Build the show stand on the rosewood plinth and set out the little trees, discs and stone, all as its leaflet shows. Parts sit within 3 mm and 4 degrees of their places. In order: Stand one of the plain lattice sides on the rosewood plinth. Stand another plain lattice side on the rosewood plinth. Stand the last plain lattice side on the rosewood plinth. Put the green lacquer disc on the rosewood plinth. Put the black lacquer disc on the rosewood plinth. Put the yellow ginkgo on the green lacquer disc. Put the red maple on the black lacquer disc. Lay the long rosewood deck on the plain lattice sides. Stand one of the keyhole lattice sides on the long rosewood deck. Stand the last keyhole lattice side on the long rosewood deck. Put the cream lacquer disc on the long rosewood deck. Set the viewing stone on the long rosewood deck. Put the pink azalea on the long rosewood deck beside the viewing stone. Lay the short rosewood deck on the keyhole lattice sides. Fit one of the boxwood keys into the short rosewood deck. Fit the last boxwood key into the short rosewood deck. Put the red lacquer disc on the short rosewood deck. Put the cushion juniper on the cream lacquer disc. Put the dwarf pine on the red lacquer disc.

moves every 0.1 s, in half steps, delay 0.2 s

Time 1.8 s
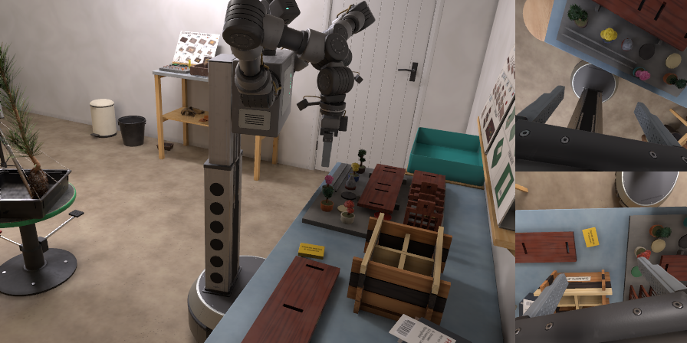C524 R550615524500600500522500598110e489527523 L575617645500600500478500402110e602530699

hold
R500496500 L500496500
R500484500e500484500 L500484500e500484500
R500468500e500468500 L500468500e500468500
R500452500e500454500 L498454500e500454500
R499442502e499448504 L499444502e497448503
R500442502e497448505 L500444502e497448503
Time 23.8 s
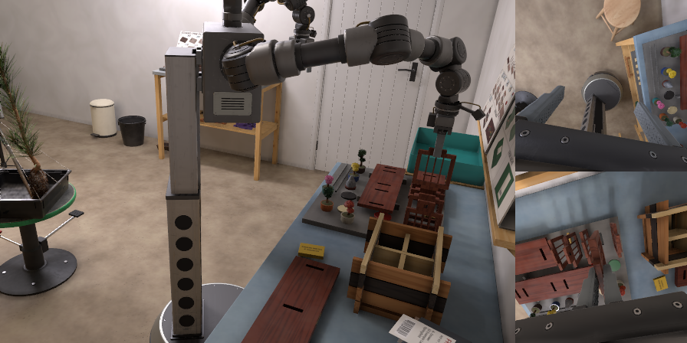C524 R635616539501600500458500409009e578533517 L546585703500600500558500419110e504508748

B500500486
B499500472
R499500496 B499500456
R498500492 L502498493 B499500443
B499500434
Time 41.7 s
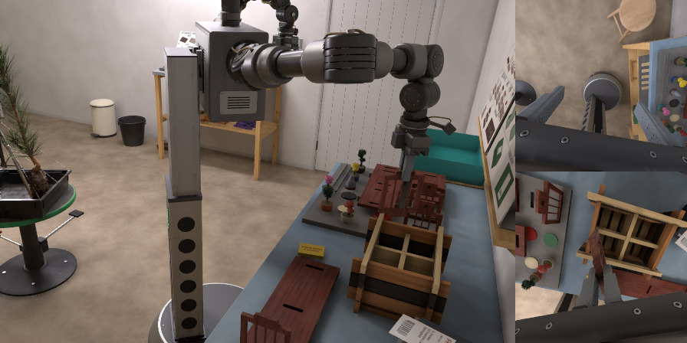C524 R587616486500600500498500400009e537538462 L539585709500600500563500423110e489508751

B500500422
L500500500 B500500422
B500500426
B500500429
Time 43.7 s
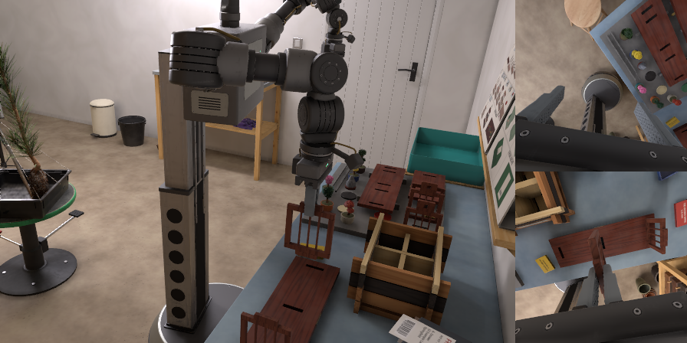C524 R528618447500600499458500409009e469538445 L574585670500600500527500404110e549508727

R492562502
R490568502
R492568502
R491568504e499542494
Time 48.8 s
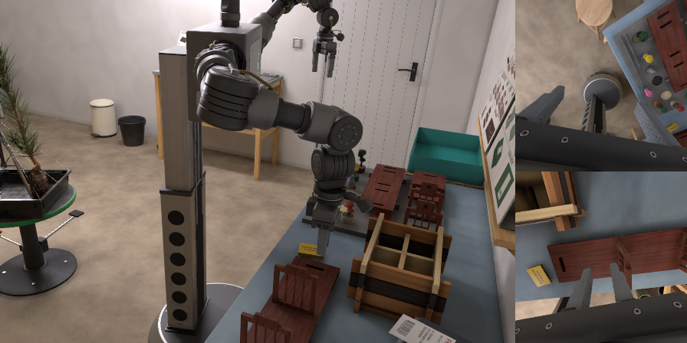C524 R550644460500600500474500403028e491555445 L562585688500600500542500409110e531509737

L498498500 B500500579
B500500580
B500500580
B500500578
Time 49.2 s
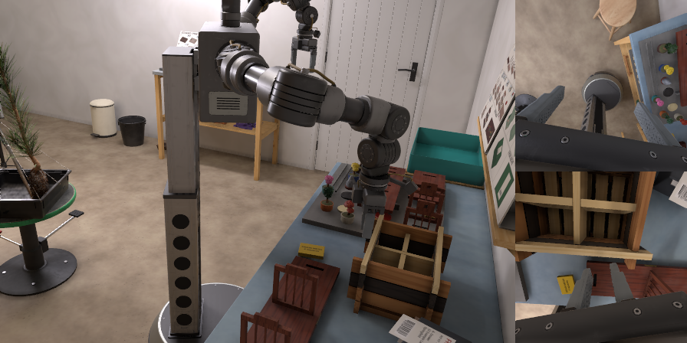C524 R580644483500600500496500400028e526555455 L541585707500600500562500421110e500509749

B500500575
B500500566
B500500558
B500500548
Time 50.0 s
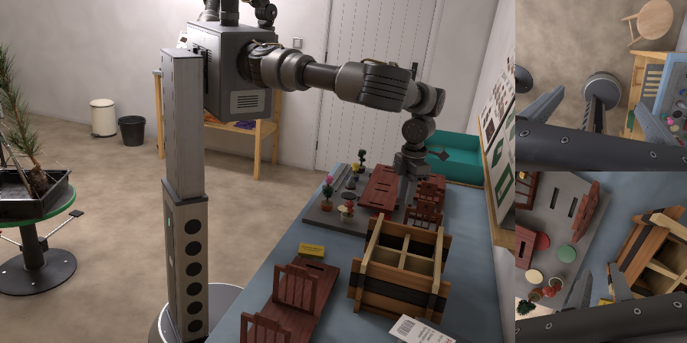C524 R610644522500600500526499403028e570555482 L507585725500600500582500443110e453509753

hold
R500500498
L498500500
R499498502
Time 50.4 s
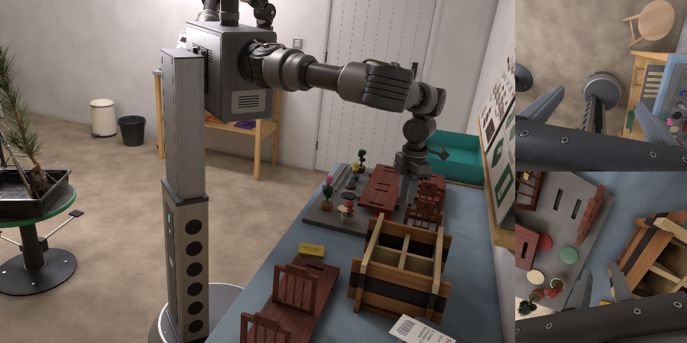C524 R610644521500600500526500403028e570555482 L508585725500600500582500443110e453508753

hold
hold
hold
R508498508500504500500
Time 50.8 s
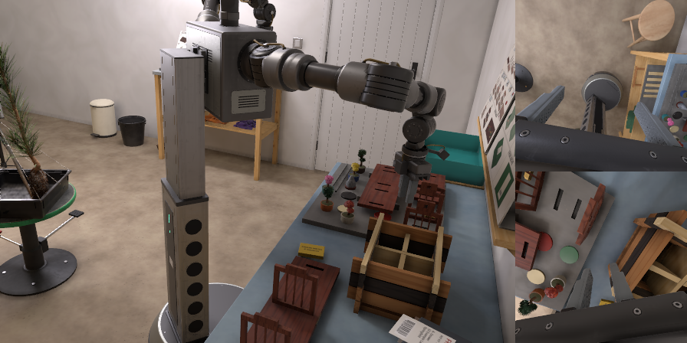C524 R610644522500600500526500403028e570555482 L508585725500600500582500443110e452508753

R518496522500508500500
R535490547500516500500
R550486566500524500500
R565486583500532500500
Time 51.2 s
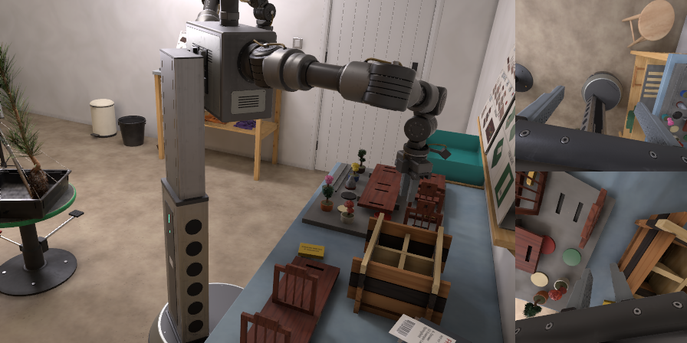C524 R614643527500600500519500402028e574554485 L508585725500600500582500443110e453508753

R570488589500534500500
R571492593500536500500
R571494593500536500500e563490600
R571500593500536500500e558494605
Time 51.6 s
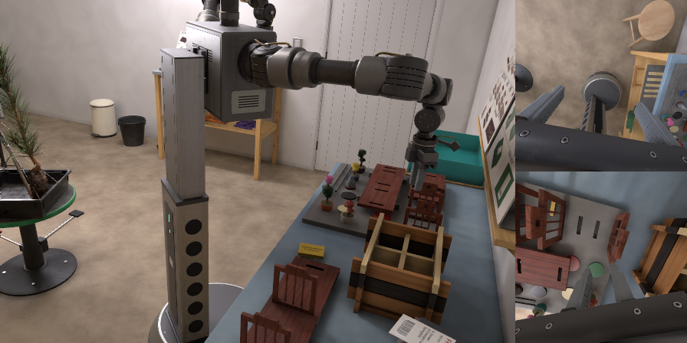C524 R628641545500600500495500400028e587552501 L508585725500600500582500443110e452508753

R571504591500534498500e551500609
R570510589500534498500
R567512586500534500500
R558512574502530500500
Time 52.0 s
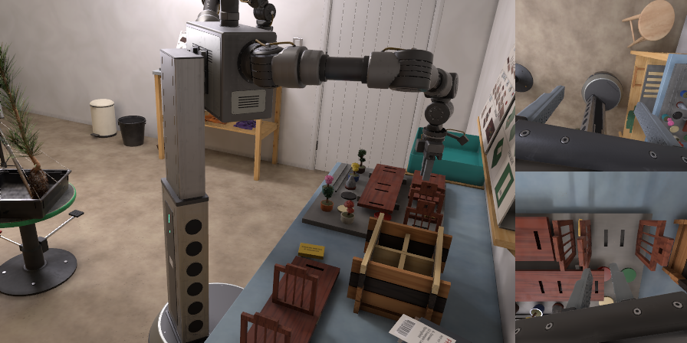C524 R640642560500600500475499403028e597552523 L508585725500600500582500443110e452509752

R546514558500522498500
R527516532500512498500
R512518514500506498500
R502512501
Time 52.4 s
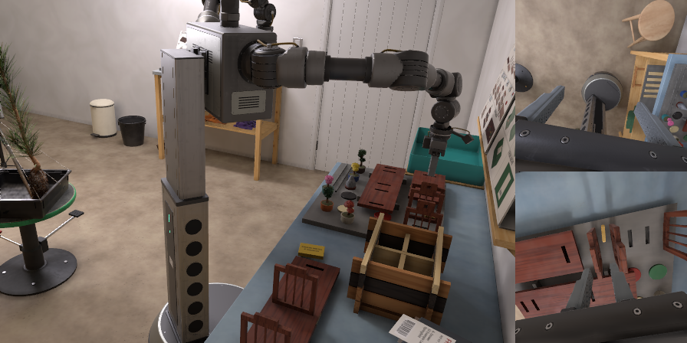C524 R650645572500600500459499409028e602555541 L508585725500600500582500443110e452509752

hold
hold
hold
hold
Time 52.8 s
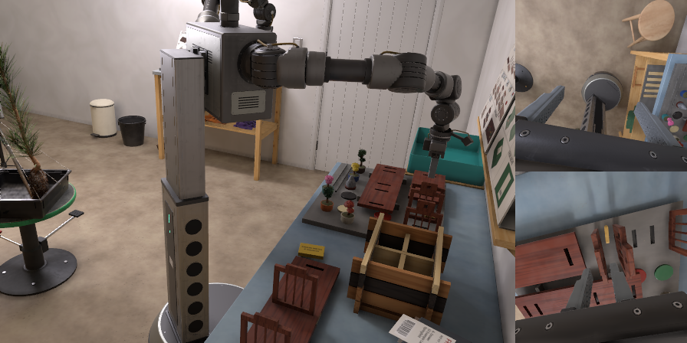C524 R650646572500600500458500409028e602557541 L508585725500600500582500443110e452509752

R500510500
R500520500
R499534502
R501542504
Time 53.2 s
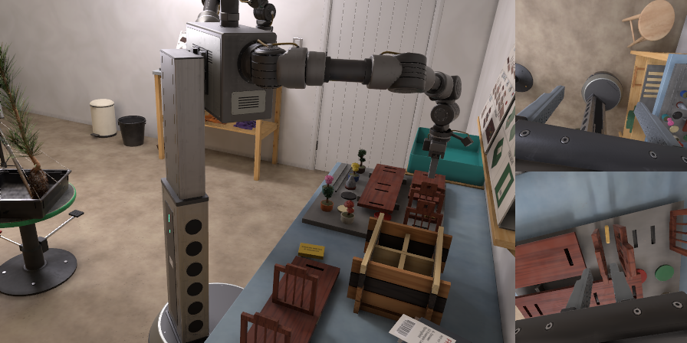C524 R650649573500600500459500409028e602558542 L508585725500600500582500443110e452509752

R499546502
R500540502
R500530500
R500520500
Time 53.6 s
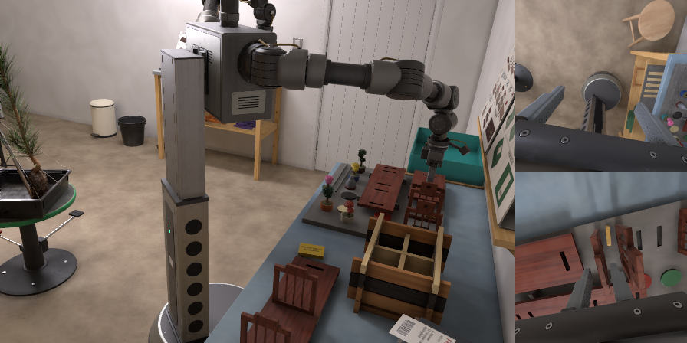C524 R650657573500600500459500409028e602563544 L508585725500600500582500443110e452509752

hold
R500504500
R500500500
R500500500500500502472
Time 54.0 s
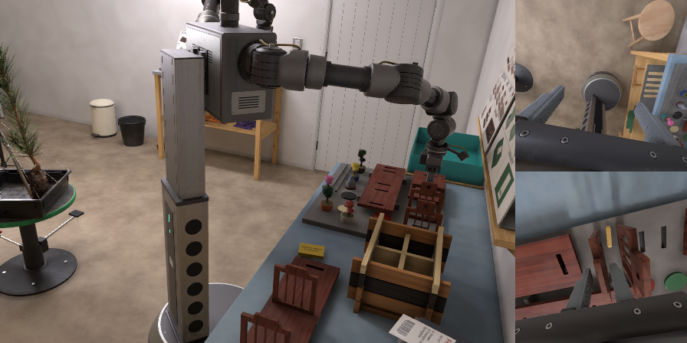C524 R650659573500600500459500409028e602565544 L508585725500600500582500443110e452509752

hold
hold
hold
hold
hold
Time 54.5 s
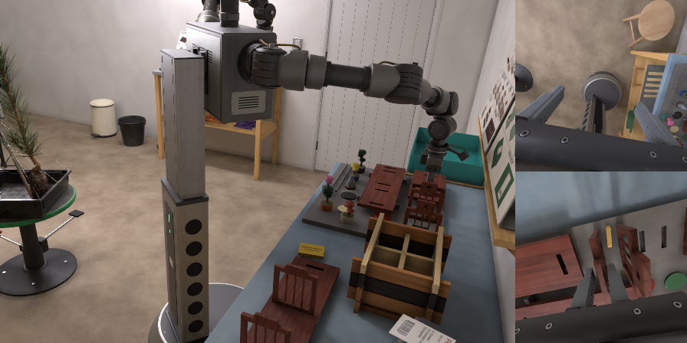C524 R650659573499600500459500409010e602565545 L508585725500600500582500443110e452509752

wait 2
R500490500
R500478500
R500462500
R496450499
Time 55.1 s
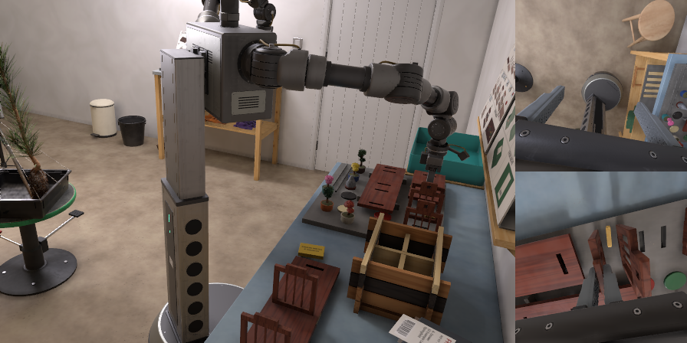C524 R650657573499600500459500409009e602564544 L508585725500600500582500443110e452509752

R485424498502496500500
R474406496500490500500e493432458
R467390494500486500500e489414455
R464388495500486500500e485406467
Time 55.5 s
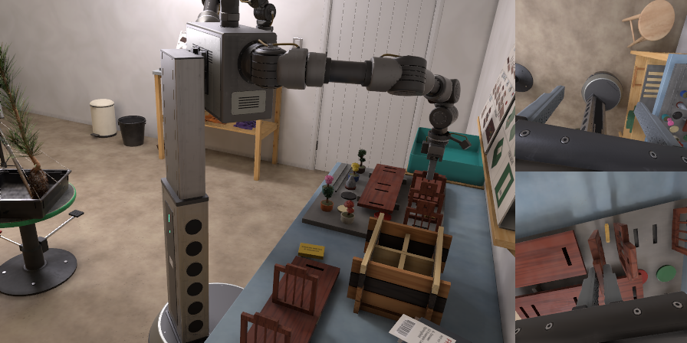C524 R648644573500600500461500408009e601555538 L508585725500600500582500443110e452509753

R462388495500484502500e479406466
R457390494500482502500e474404470
R442402492500476502500e469416460
R425422488498470500500e465428451
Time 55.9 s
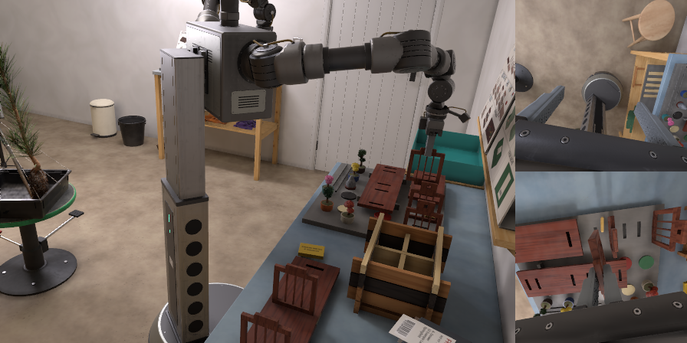C524 R641622572500600501471501404009e598537531 L508585725500600500582500443110e452508753

R412460485498464500500e468452448
R410496486500462502500e474478449
R418518488500466502500
R436520492500472502500
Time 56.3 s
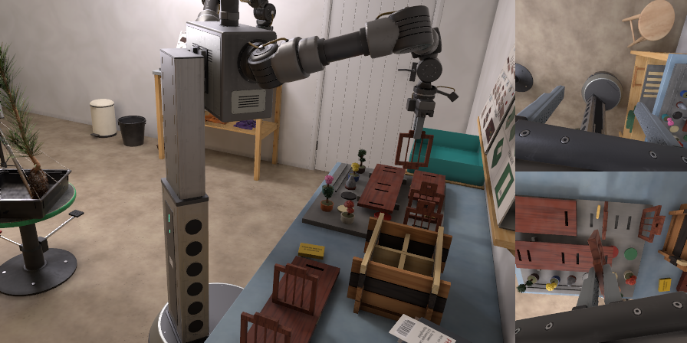C524 R623614569501600500496500400009e591526521 L507585725500600500582500443110e453508753

R455516495500482502500
R472510497500488502500
R485504498
hold
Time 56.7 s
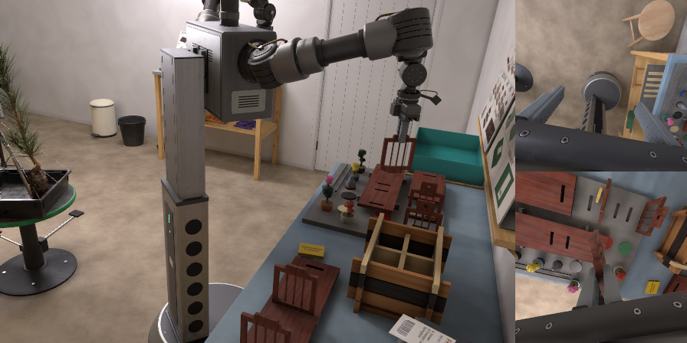C524 R615616568500600501508501400009e590528516 L508585725500600500582500443110e453508753

R498500500
hold
hold
B500500497
B500500489
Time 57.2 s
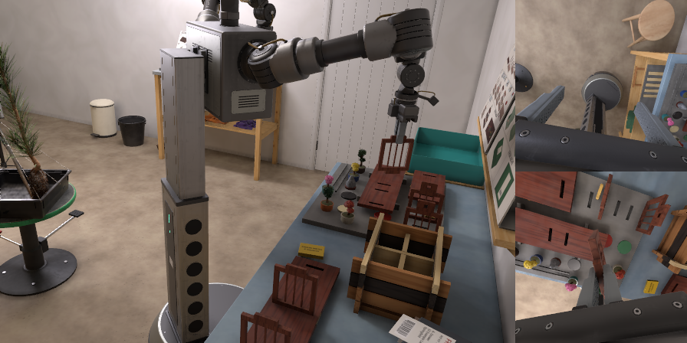C524 R615616568500600501508501400009e590528516 L508585725500600500582500443110e453508753

B500500476
R499500496 B501500462
L503498495 B501500450
B501500439
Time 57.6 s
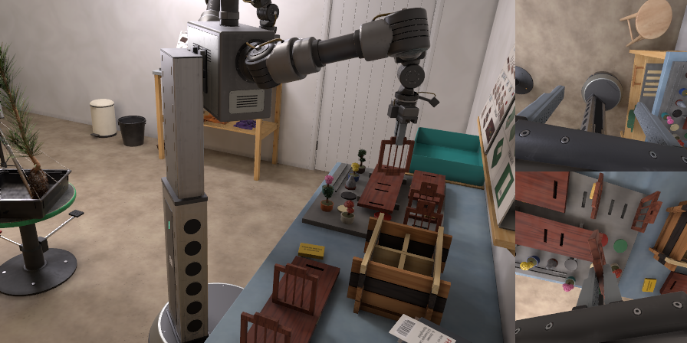C524 R611616557500600500501500400009e584528508 L517585722500600500577499436110e461508753

R501500496 B501500432
L500500498 B502500424
R498498499 L500500500 B502500421
R500500498 B501500419
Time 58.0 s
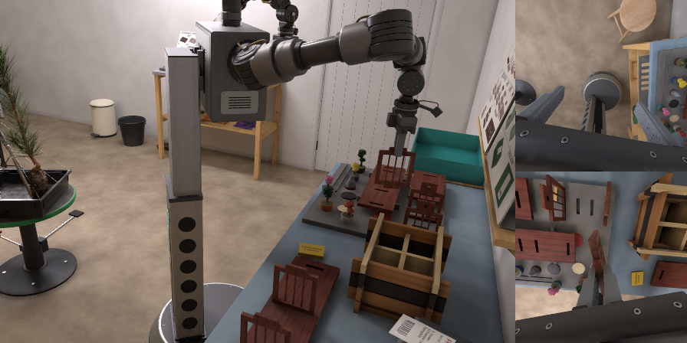C524 R599616528500600501481501402009e564528487 L540585708500600500563500422110e490508751

R500500498 B501500420
B501500422
B501500427
B501500435
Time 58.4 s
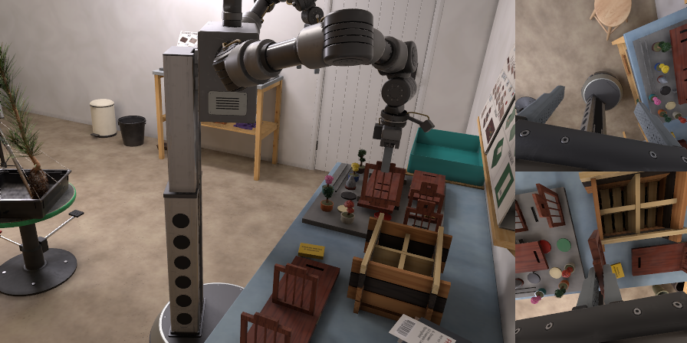C524 R579616500500600501459501409009e535528468 L562585689500600500544500410110e523508741

B501500443
B501500455
R501500504 L499500502 B501500467
B501500480
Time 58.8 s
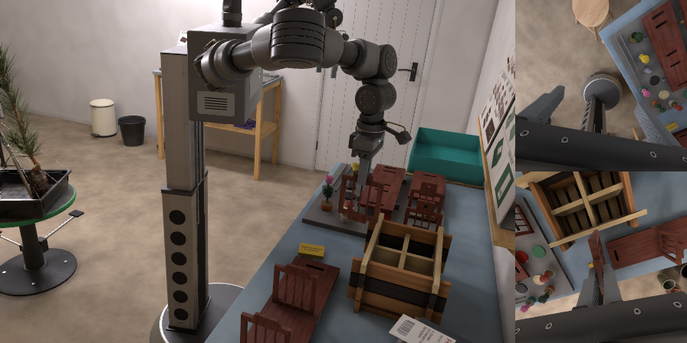C524 R562616484500600501446501416009e512528458 L574585673500600500530500405110e545508730

R503498503 L499500504
R503498503 L499500504
hold
hold
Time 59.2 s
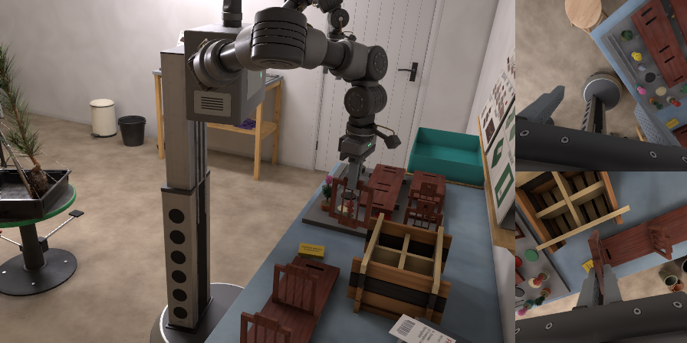C524 R560616482500600501444501417009e507528457 L575585671500600500528500404110e550508727

hold
hold
R494502501500498500500
R487506505500496500500
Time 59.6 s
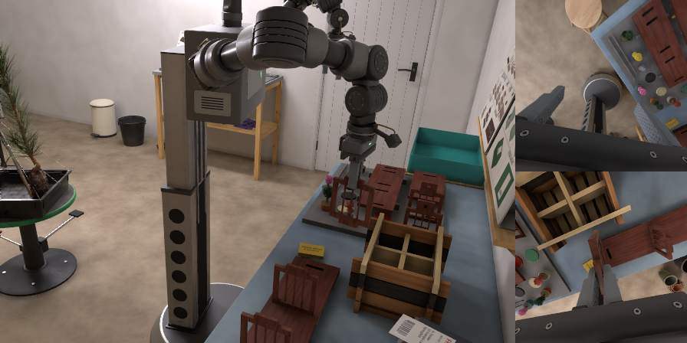C524 R560617482500600501444501417009e507528457 L575585671500600500528500404110e550508727

R474524511500490500500
R462546514500486500500
R460572512500484500500
R466586511500486500500
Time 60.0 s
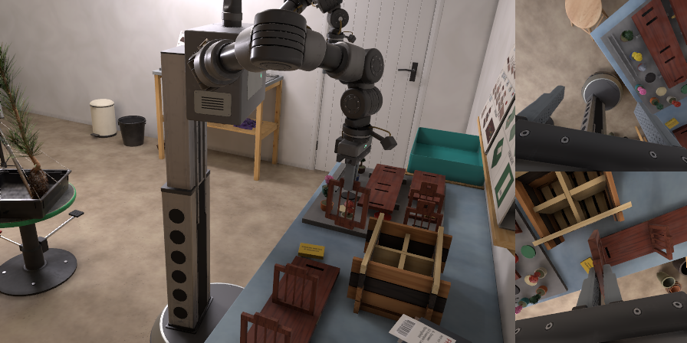C524 R554623484500600500450500413009e506531455 L575585671500600500528500404110e550508727

R471592509500490500500
R477588508500492500500e508558492
R483574506500494500500e504554491
R487556505500494500500
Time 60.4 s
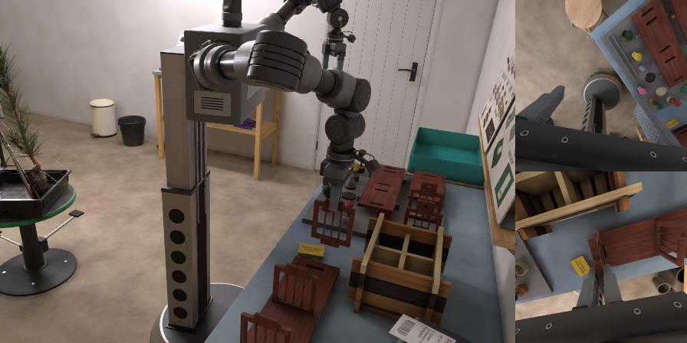C524 R549638486500600500456500410009e507541453 L575585671500600500528500404110e550508727

R491538504
R494524501e499526496
Re497514497
hold
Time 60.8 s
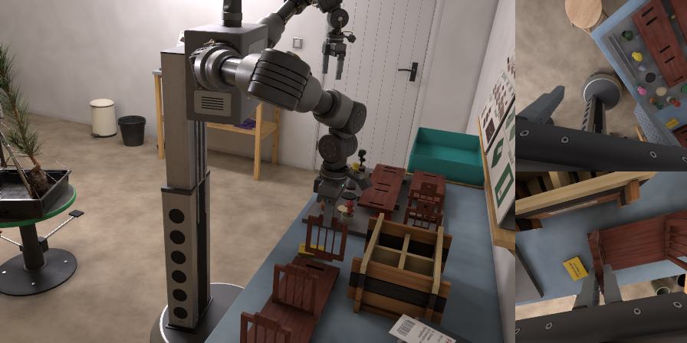C524 R547648487500600500458500409009e507548452 L575585671500600500528500404110e550508727

R500500500
hold
hold
R493506504
R484516508500500498500
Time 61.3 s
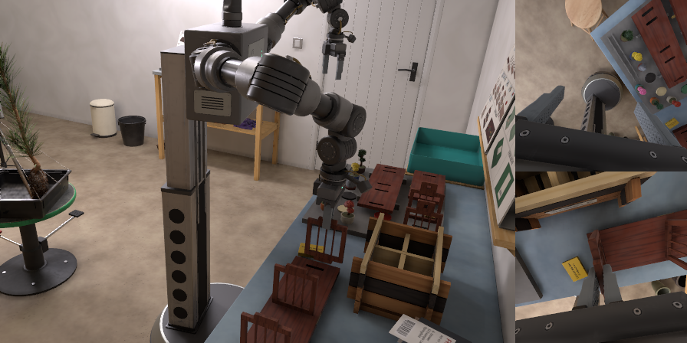C524 R547648487500600500458500409009e507549452 L575585671500600500528500404110e550508727

R476528510
R474532511
R482528509
R493522504e500526500
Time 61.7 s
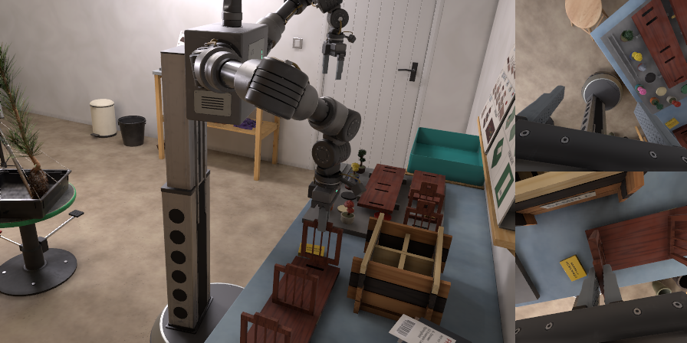C524 R543653489501600500458500409009e506552451 L575585671500600500528500404110e550508727

R500518502e497522497
R500518500e498524499
R500516500
R500516500
